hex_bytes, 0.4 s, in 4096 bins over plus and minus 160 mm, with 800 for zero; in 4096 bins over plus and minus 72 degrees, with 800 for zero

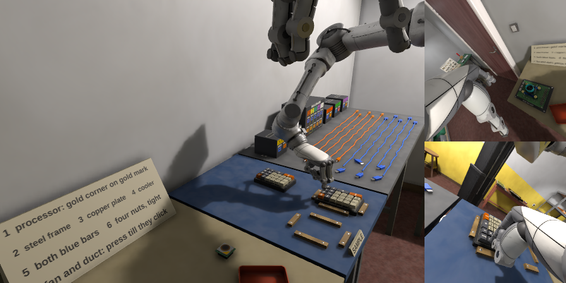R 339 500 852, 15 97 -18, 61 -23 -76, 0, tips 22 47 87, 19 50 134, 7 47 81, -11 43 71. L 118 20 290, 0 100 0, 95 0 32, 104, tips 9 10 133, 25 -112 135, 6 -113 135, -11 -113 131. Base. Camera 542, -2 36 93, 100 4 0

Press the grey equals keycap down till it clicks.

8848286E3800800800FFF8008008007F68178048008008008008008008267E380E800800800000800800800800800800800800800800800800800800800
